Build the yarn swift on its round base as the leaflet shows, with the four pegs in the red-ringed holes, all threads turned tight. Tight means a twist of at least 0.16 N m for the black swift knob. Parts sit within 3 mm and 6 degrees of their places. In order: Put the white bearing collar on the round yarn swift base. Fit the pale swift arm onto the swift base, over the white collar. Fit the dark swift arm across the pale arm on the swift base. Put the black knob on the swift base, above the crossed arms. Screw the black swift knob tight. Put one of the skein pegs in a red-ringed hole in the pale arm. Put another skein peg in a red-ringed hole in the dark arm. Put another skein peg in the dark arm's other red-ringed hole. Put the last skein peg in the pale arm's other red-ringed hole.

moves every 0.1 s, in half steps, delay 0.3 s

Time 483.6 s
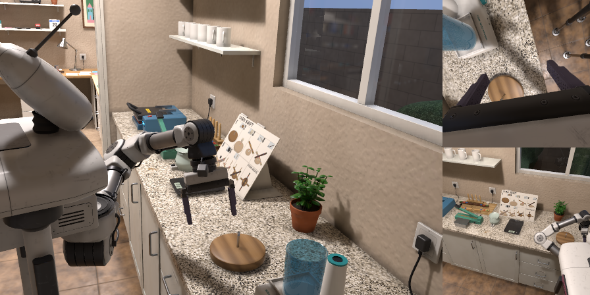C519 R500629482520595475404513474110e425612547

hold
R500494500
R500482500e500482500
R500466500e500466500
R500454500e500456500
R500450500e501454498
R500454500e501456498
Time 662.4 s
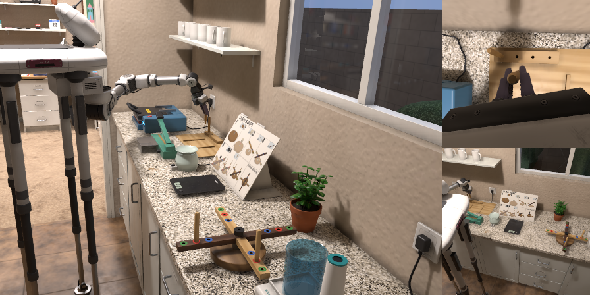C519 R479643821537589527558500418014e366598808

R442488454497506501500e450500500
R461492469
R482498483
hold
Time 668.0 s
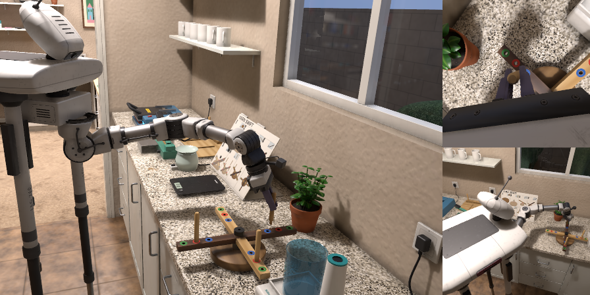C519 R550648535543590488473500404014e464603608

hold
R506502501
R520500499
R526502498
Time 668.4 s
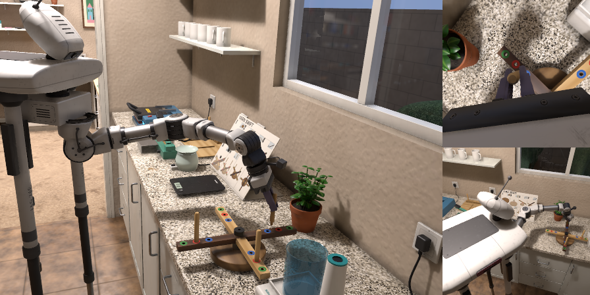C519 R550648535543590488473500404014e464603608

R524504498500500498500
R518506500
R510506500
R506508501
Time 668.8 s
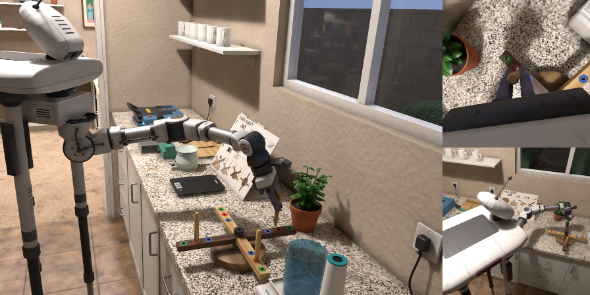C519 R555649535543590488474500404014e465604604

R504510499
R500512500
R500516500
R500518502
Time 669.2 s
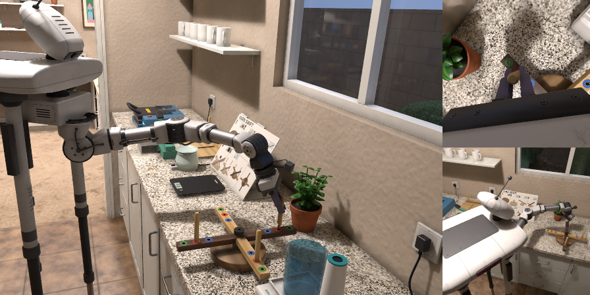C519 R557651535543589488474500404014e465605603

R500518500
R500514500
hold
hold
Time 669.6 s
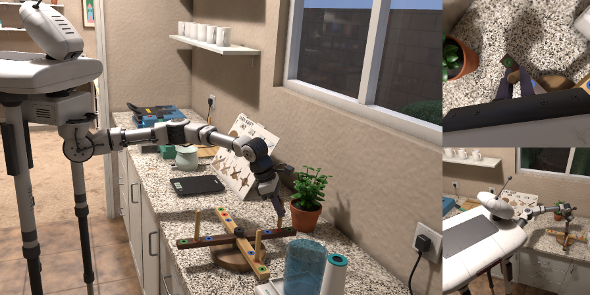C519 R557654535543589488474500404014e466606604

hold
R502510501500500502500
R502514501499500504500
R504518501498498507500
R504516501499500506500
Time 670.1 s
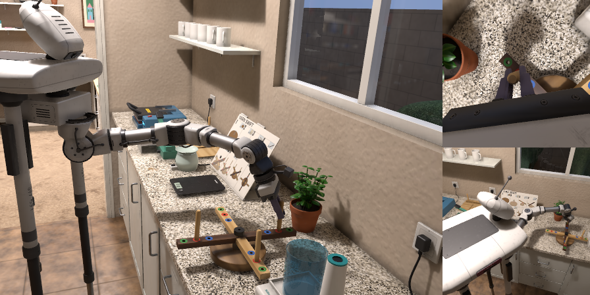C519 R556655535543590488473500404014e466607603

R502512501
R502508500500500500500
hold
hold
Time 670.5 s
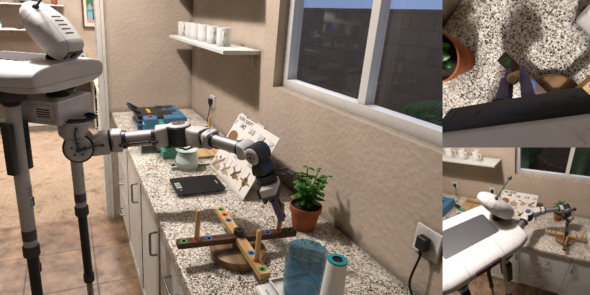C519 R557657535539591487473498404014e466608602

R500502500
R500496500501500496500
R500494500502500493500
R498490500503500495519
hold
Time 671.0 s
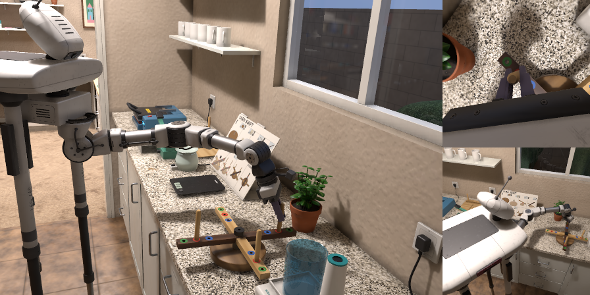C519 R557657535541591487474498404014e466608603

R500498500500500498500
hold
hold
hold
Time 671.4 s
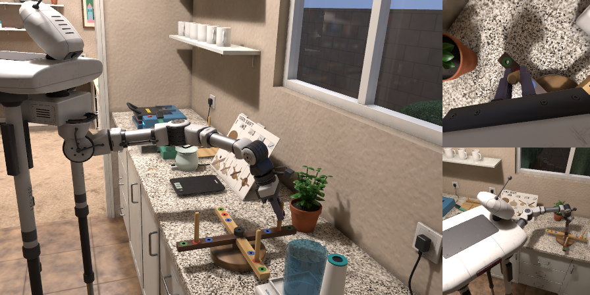C519 R557656535543590488474500404030e466607604

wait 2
R500484500
R496464501500498500500
R487440507
R479426515500496500500
